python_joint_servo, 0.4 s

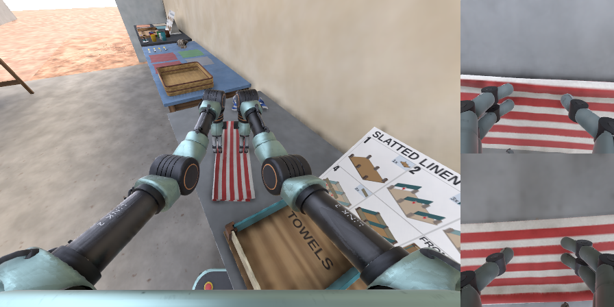R joints 62 -18 40 -8 -103 -165, 657 -61 53, -1 0 -100, -100 1 1, 62, tips 0 -40 145, 12 39 147, -12 39 146. L joints 62 -18 39 -8 -103 -165, 656 57 53, -1 0 -100, 100 1 -1, 61, tips 0 40 145, 12 -39 146, -12 -38 146. Torso joints 597. Base. Head 0 48. Camera 131 0 577, 67 0 -74, 0 -100 0
right.servo_j([1.078, -0.308, 0.695, -0.146, -1.800, -2.888])
right.gripper.move(0.062)
right.move_thumb(0.000, -0.040, 0.145)
right.move_index(0.012, 0.039, 0.147)
right.move_middle(-0.012, 0.039, 0.146)
left.servo_j([1.082, -0.314, 0.686, -0.144, -1.795, -2.882])
left.gripper.move(0.061)
left.move_thumb(0.000, 0.040, 0.145)
left.move_index(0.012, -0.039, 0.146)
left.move_middle(-0.012, -0.038, 0.146)
torso.move(0.597)
base.move(0.000, 0.000, 0.000)
head.move(-0.001, 0.838)

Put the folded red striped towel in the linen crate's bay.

right.servo_j([1.064, -0.303, 0.618, -0.145, -1.710, -2.890])
left.servo_j([1.063, -0.310, 0.617, -0.145, -1.706, -2.877])
left.gripper.move(0.062)
left.move_middle(-0.012, -0.039, 0.146)
